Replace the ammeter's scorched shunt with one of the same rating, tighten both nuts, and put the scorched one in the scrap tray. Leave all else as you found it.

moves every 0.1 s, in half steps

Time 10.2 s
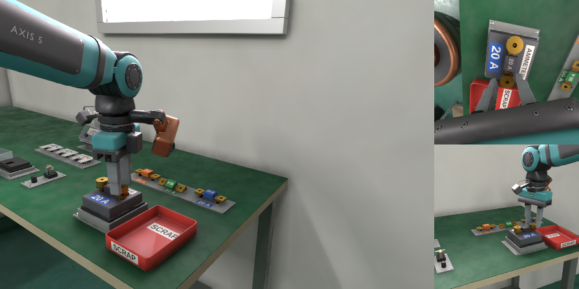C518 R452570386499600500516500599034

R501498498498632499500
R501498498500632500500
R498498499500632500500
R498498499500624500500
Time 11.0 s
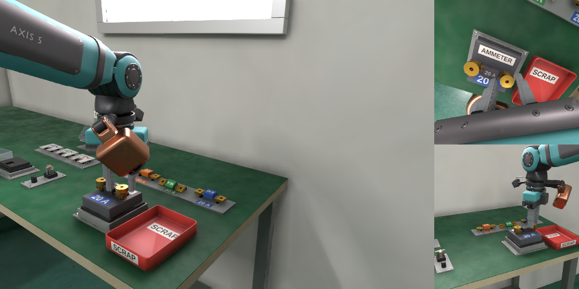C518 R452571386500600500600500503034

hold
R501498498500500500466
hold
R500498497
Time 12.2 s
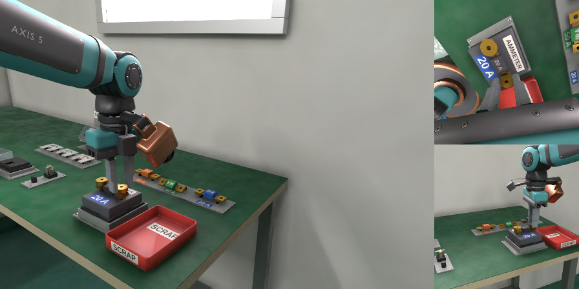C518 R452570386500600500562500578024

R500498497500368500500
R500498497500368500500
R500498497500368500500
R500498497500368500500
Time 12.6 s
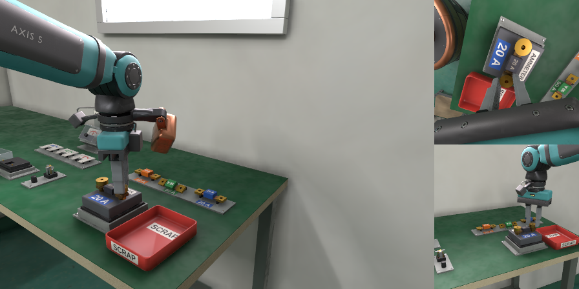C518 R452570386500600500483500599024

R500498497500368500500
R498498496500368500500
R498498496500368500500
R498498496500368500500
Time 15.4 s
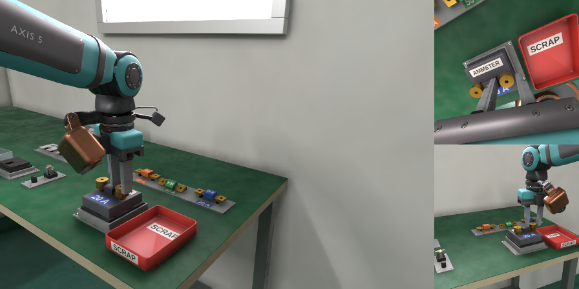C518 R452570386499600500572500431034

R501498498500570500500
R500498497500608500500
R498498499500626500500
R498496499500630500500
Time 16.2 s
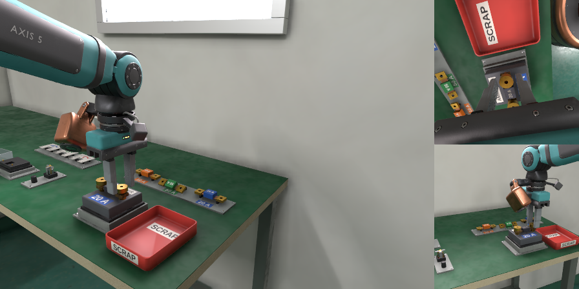C518 R452570386500600500437500423034

R498498499501632498500
R498498499501632498500
R498498499501632498500
R500498497500632500500
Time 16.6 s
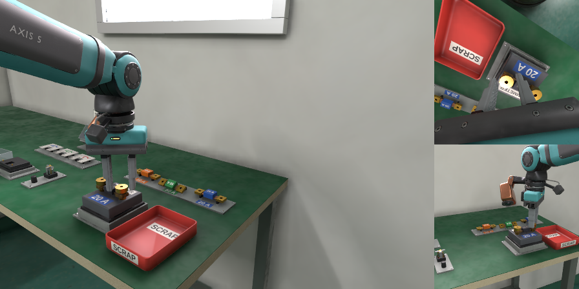C518 R452570386500600500400500495034

R500498497500632500500
R498498499500632500500
R498498499501632498500
R498498499501632498500
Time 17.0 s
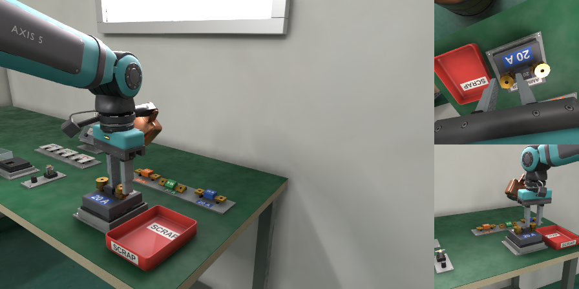C518 R452570386500600500430500571034

R500496497501632498500
R500496497500632500500
R500498500500630500500
R500498500500630500500
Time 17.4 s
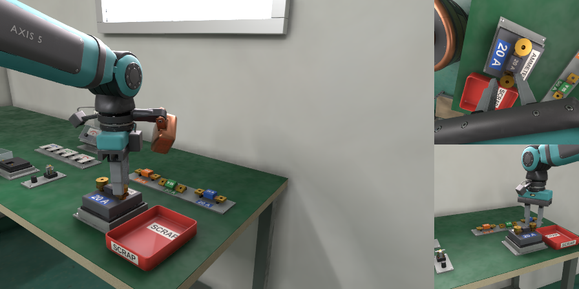C518 R452570386500600500505500600034

R498498499500632500500
R498498499500632500500
R498498499500632500500
R498498499498632499500
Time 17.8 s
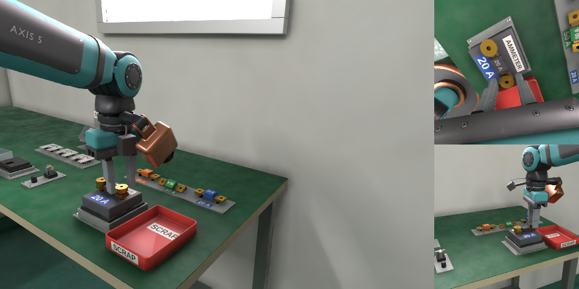C518 R452570386500600500571500571034

R500498497498632499500
R500498497500610500500
R501498498500572500500
R498498499500536500500
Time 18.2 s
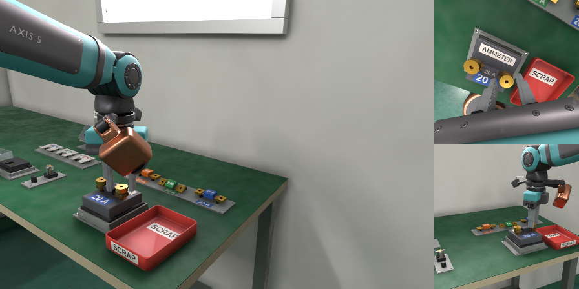C518 R452570386500600500600500506034

R498498499
hold
hold
R500496497500500500466
hold
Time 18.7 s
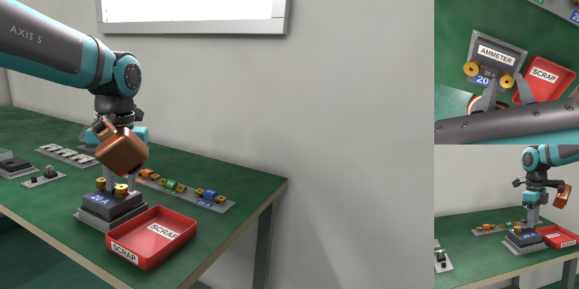C518 R452570386500600500600500503034

hold
R498498499
R498498499500474500500
R498498499500430500500
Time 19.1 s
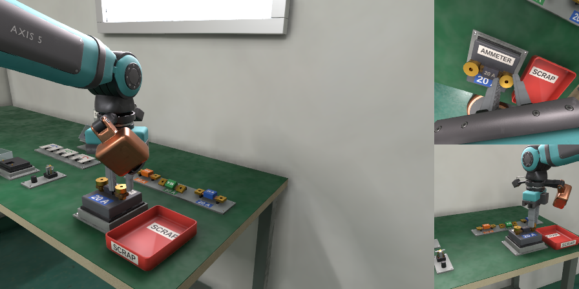C518 R452570386500600500600500506024

R498498499500390500500
R498498499500372500500
R498498499500370500500
R498498499500368500500
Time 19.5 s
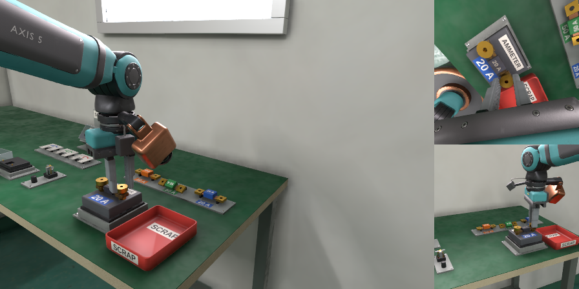C518 R452570386500600500570500572024

R498498499500368500500
R498498499500368500500
R498498499500368500500
R498498499500368500500
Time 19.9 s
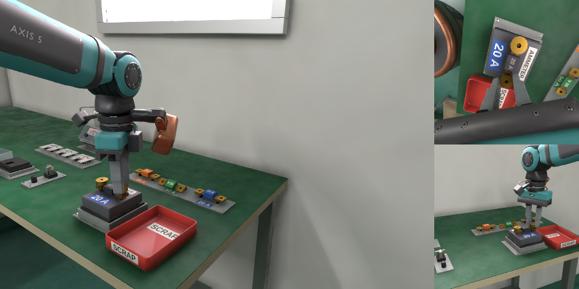C518 R452570386500600500494500600024

R497498498500368500500
R498498496500368500500
R498498496500368500500
R498498496499368502500
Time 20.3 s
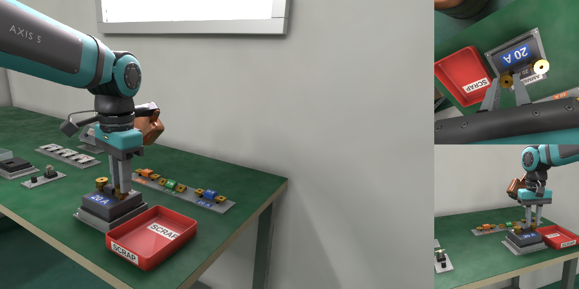C518 R452570386501600501422500562024

R498498496497368500500
R498498496498368499500
R500498497500370500500
R500498497500370500500
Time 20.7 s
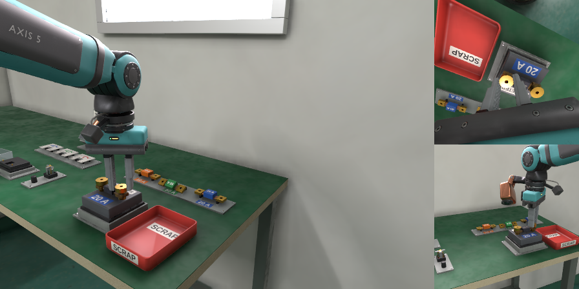C518 R452570386501600501401501483024

R500498497499368502500
R500498497498368499500
R500498497500368500500
R500498497500368500500
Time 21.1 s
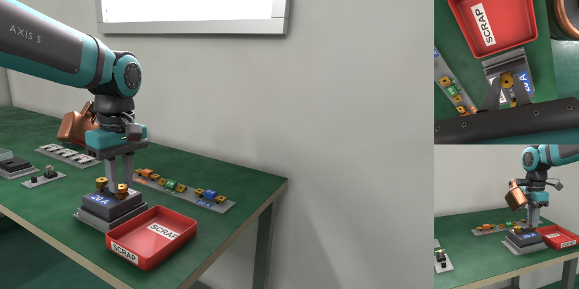C518 R452570386500600500437500422024

R500498497500368500500
R500498497498368499500
R500498497500368500500
R500498497500368500500
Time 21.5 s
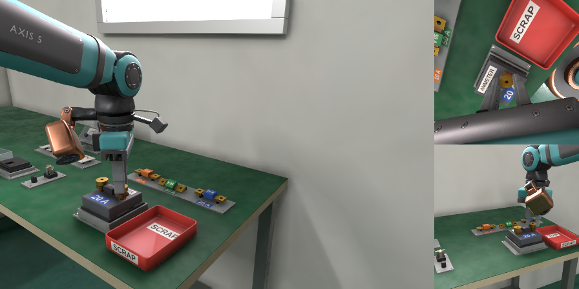C518 R452570386499600500526500404024

R500498497500390500500
R498498499500428497500
R498498499501464498500
hold
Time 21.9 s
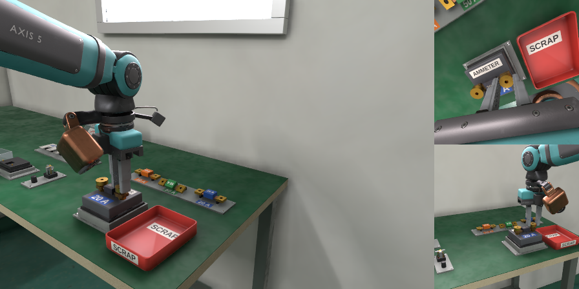C518 R452570386500600500570500429024

R501498498500496500500
hold
hold
hold
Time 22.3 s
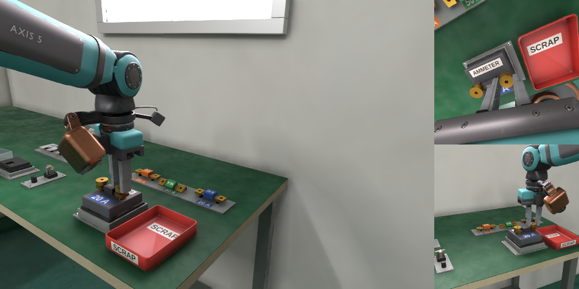C518 R452570386500600500573500431024

R498498499500500500510
hold
hold
hold
R500496497500526500500
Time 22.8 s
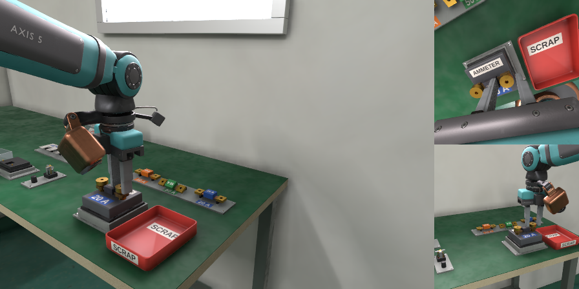C518 R452570386500600500573500431034

R500496497500570500500
R500498497500608500500
R500498500500626500500
R500498500500632500500
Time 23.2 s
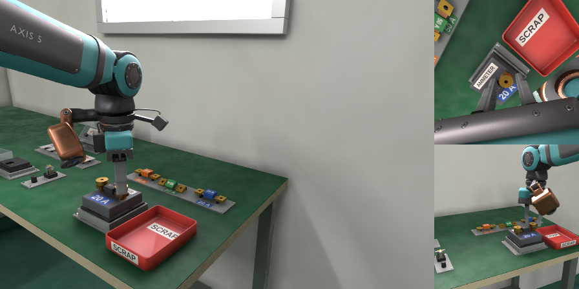C518 R452570386500600500525500403034

R498498499500632500500
R500498497500632500500
R500498497500632500500
R500498497501632498500
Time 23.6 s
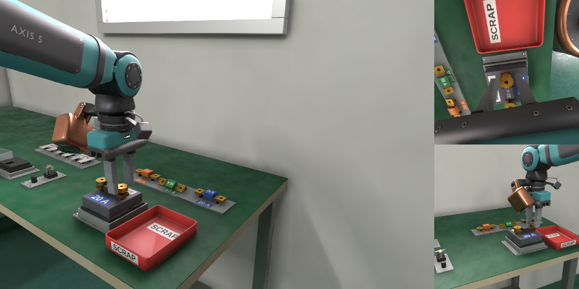C518 R452570386500600500454500411034

R498498499501632498500
R498498499501632498500
R500498500502632501500
R500498497502632501500
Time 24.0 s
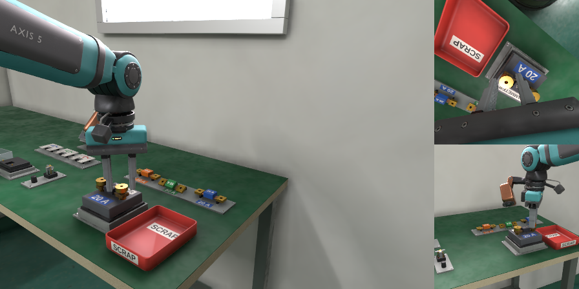C518 R452570386500600500403500475034

R500496497500632500500
R500496497501632498500
R498498499501630498500
R498498499501630498500
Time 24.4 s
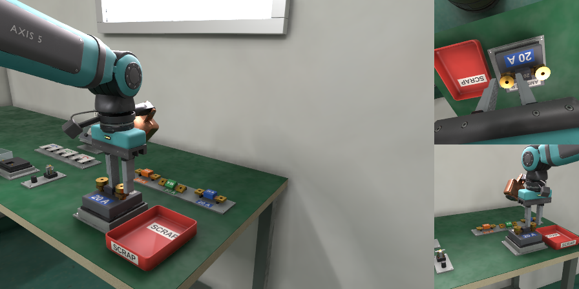C518 R452570386500600500417500555034

R498498499500632500500
R498498499500632500500
R498498499500632500500
R498498499500632500500
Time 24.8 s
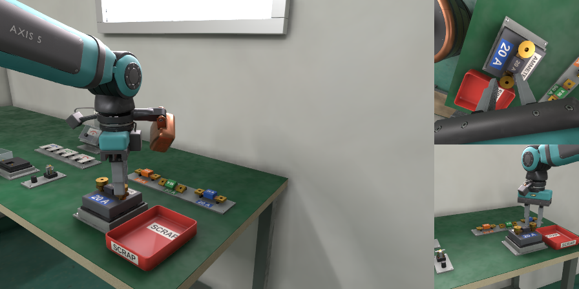C518 R452570386500600500495500600034

R500498497500632500500
R500498497500632500500
R500498497500632500500
R500498500500632500500
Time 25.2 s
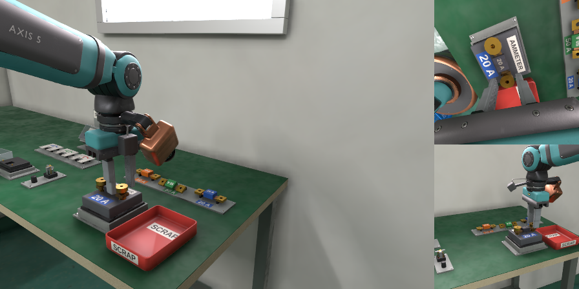C518 R452570386500600500571500570034

R500498500499630502500
R498498499499610502500
R498498499499572502500
R498496499500536500500
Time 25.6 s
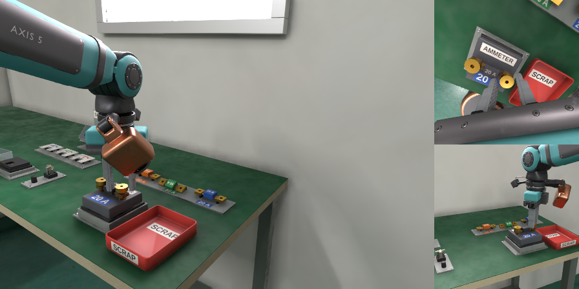C518 R452570386500600500600500508034

hold
hold
R500498497
R500498497500500500466
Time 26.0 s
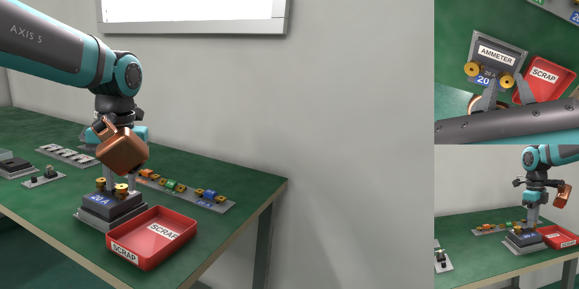C518 R452570386500600500600500503034

hold
hold
hold
R498498499500474500500
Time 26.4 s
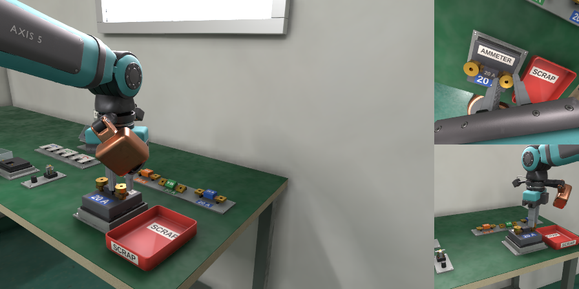C518 R452570386500600500600500503024

R498498499500430500500
R498498499500392500500
R498498499500374500500
R498498499500368500500
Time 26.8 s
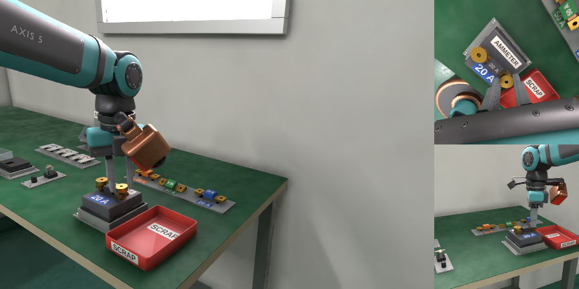C518 R452570386500600500583500555024

R498498499500368500500
R498498499500368500500
R498498499500368500500
R498498499500368500500
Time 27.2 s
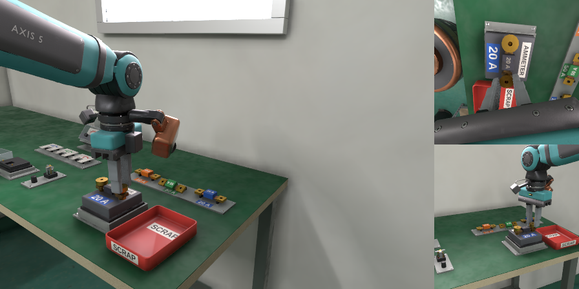C518 R452570386500600500514500599024

R500498497500368500500
R500498497500368500500
R498498496500368500500
R498498496500368500500
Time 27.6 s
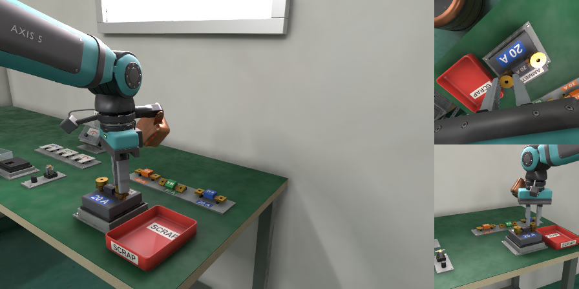C518 R452570386500600500436500577024

R498498496500368500500
R500498497500368500500
R500498497500368500500
R500498497500368500500
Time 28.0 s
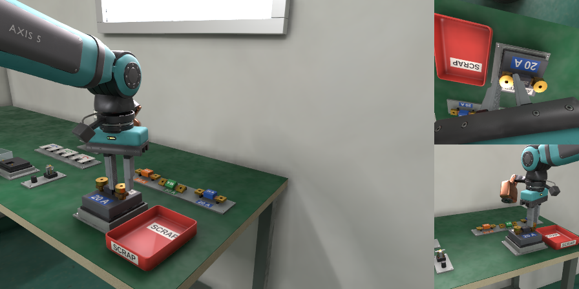C518 R452570386500600501400500504024

R500498497500370500500
R500498497498370499500
R500498497498368499500
R500498497498368499500
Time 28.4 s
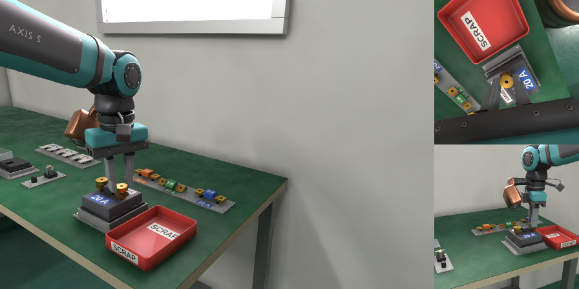C518 R452570386500600500430500429024

R500498497500368500500
R500498497500368500500
R500498497500368500500
R500498497500368500500
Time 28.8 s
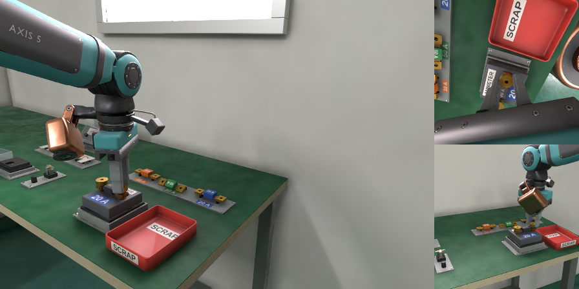C518 R452570386500600501506501400024

R500498497498368499500
R500498497498390499500
R500498497500428500500
R500498497500464500500
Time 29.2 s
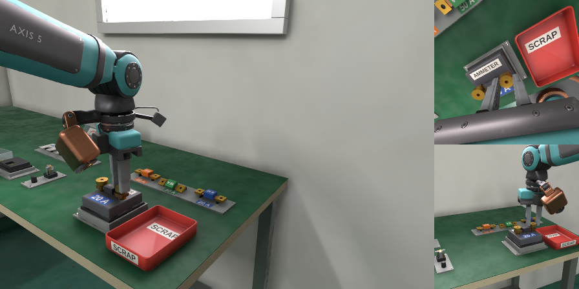C518 R452570386499600500568500427024

hold
hold
hold
R498498499500500500510
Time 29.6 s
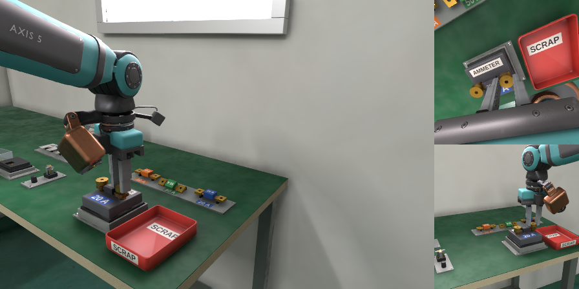C518 R452570386500600500573500431024

hold
hold
R501498498
R501498498500508500500
R501498498500546500500
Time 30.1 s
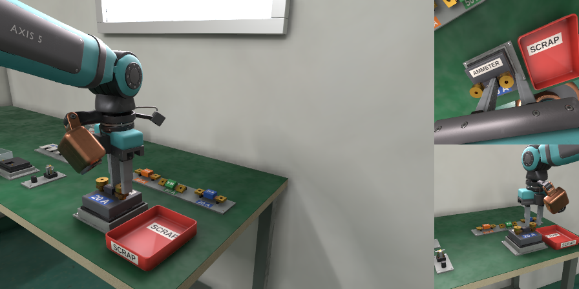C518 R452570386499600500573500431034

R498498499500590500500
R498498499500622500500
R498498499500630500500
R500498497500632500500
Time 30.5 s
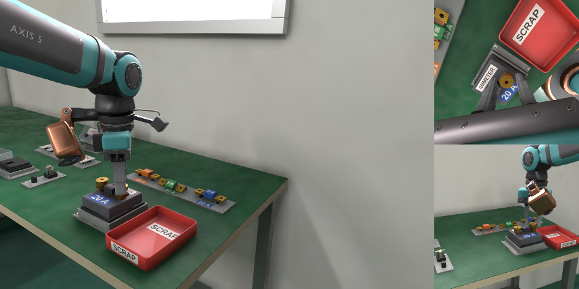C518 R452570386500600500525500403034

R500498497500632500500
R500496497500632500500
R498496499500632500500
R498498499500632500500
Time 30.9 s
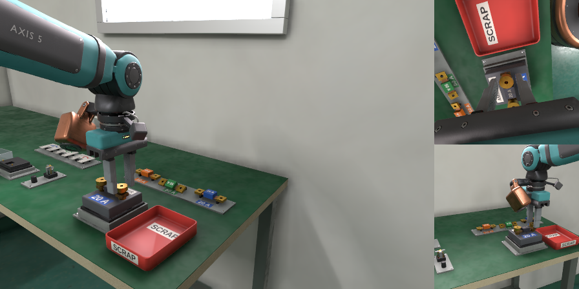C518 R452570386500600500437500423034

R498498499501632498500
R500498497501632498500
R500498497501632498500
R501498498502632501500
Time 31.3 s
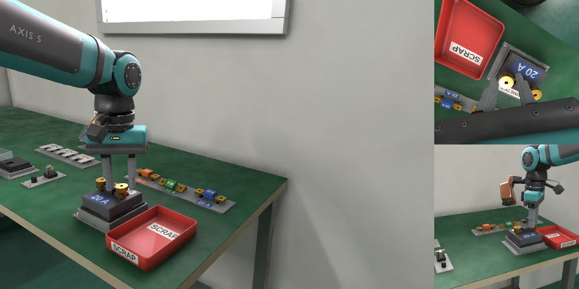C518 R452570386500600500400500496034

R500498500500632500500
R498498499500630500500
R498498499501630498500
R498498499501632498500
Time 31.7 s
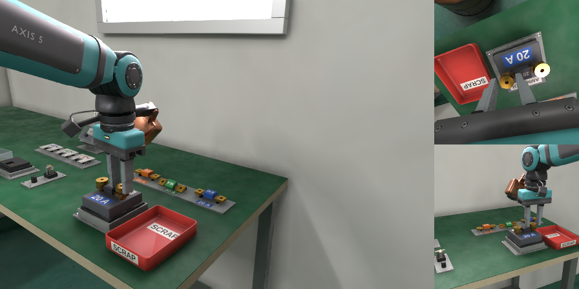C518 R452570386500600500429500571034

R498496499501632498500
R498498499500632500500
R500498497500630500500
R500498497500628500500
